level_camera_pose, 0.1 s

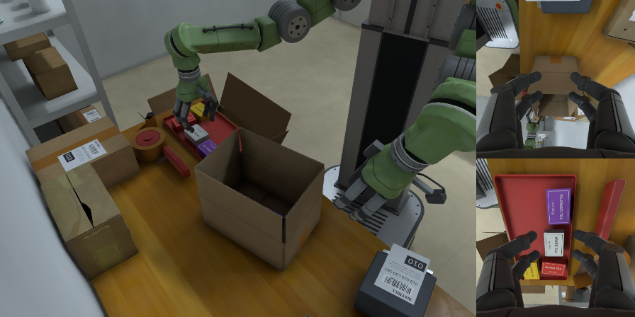R -168 684 899, 1 100 0, -79 1 -61, 56, tips 19 -36 147, 18 36 147, -18 36 146, -18 -36 147. L 177 546 458, -34 91 26, -60 0 -80, 44, tips 19 30 147, 18 -30 146, -18 -30 147, -18 31 146. Base. Camera 1536, -5 69 73, 100 7 0
R458671475501600500421501439056t500500500i500500500m500500500r500500500 L544637365466591526440500420044t500500500i500500500m500500500r500500500 B500500500

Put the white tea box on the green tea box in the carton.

R453679483500600500420500440057
